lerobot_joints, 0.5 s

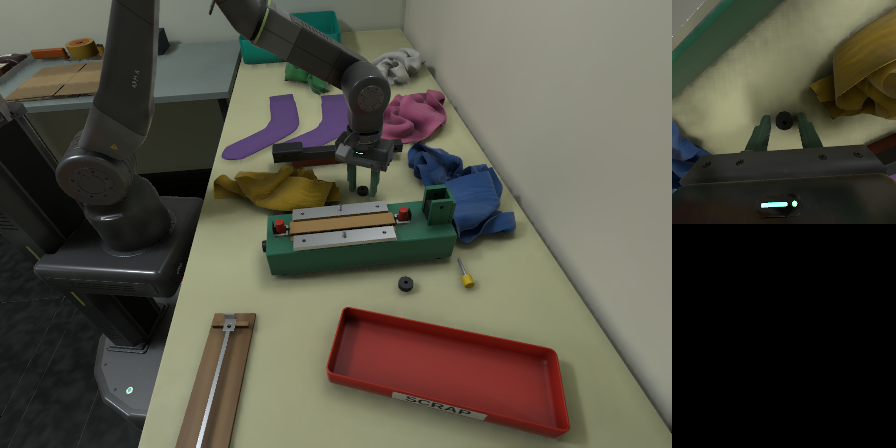R joints -17 41 82 0 57 -55, 575 93 20, -1 0 -100, -95 30 1, 38. Torso joints 329. Base. Camera 597 -527 529, -10 70 -71, 99 10 -4
{"j1.pos": -17.4, "j2.pos": 41.5, "j3.pos": 82.1, "j4.pos": 0.0, "j5.pos": 56.8, "j6.pos": -55.2, "grip.pos": 35, "t1.pos": 328.9, "forward.pos": 0.0, "left.pos": 0.0, "turn_left.pos": 0.0}

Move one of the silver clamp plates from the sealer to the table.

{"j1.pos": -13.6, "j2.pos": 34.3, "j3.pos": 77.5, "j4.pos": 1.5, "j5.pos": 69.7, "j6.pos": -50.5, "grip.pos": 31, "t1.pos": 328.9, "forward.pos": 0.0, "left.pos": 0.0, "turn_left.pos": 0.0}
